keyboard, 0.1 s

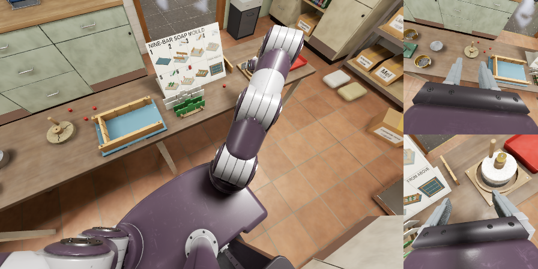R 269 601 728, -3 69 72, 100 0 4, 94. L -612 382 122, -41 56 72, 88 2 48, 39. Base. Camera 774, 0 88 47, 100 0 0

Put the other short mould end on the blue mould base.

L> a1 B -8 -28 2.5
